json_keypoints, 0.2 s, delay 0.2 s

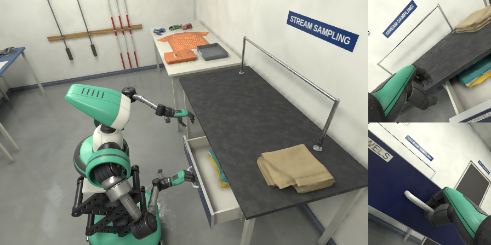R 493 -83 687, 82 -1 -58, 58 1 82, 0, tips 16 40 123, 22 48 122, 5 48 121, -12 52 119, -27 56 109. L 553 204 887, 38 1 -93, -93 -1 -38, 36, tips 15 -21 124, 21 -72 125, 4 -73 125, -13 -73 121, -28 -74 109. Base. Camera 320 -951 1830, 14 77 -62, 97 -23 -7
{"right": {"points": [395.1, -81.8, 756.5, 487.5, -83.1, 679.2, 499.0, -83.0, 695.5], "thumb": [16.3, 39.7, 123.1], "index": [22.2, 48.2, 122.4], "middle": [4.9, 48.2, 121.1], "ring": [-12.3, 51.7, 119.0], "little": [-26.9, 56.1, 108.5]}, "left": {"points": [508.1, 202.9, 997.9, 527.1, 203.6, 876.1, 579.4, 204.0, 897.4], "thumb": [14.9, -20.9, 124.1], "index": [21.0, -72.2, 125.0], "middle": [4.3, -72.6, 125.2], "ring": [-12.8, -72.8, 121.3], "little": [-27.7, -74.4, 108.9]}, "base": [0.0, 0.0, 0.000]}

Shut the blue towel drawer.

{"right": {"points": [396.1, -82.4, 761.4, 488.6, -83.6, 684.3, 500.0, -83.7, 700.7], "thumb": [21.2, 74.1, 104.8], "index": [19.7, 36.7, 115.7], "middle": [5.0, 47.6, 120.7], "ring": [-12.1, 50.3, 118.3], "little": [-25.8, 52.0, 107.7]}, "left": {"points": [507.5, 202.8, 998.3, 526.7, 203.6, 876.5, 578.9, 204.0, 897.8], "thumb": [14.9, -20.5, 124.0], "index": [20.9, -72.6, 125.0], "middle": [3.9, -73.3, 125.0], "ring": [-12.9, -72.8, 121.2], "little": [-27.6, -74.5, 108.9]}, "base": [14.3, 0.0, 0.000]}
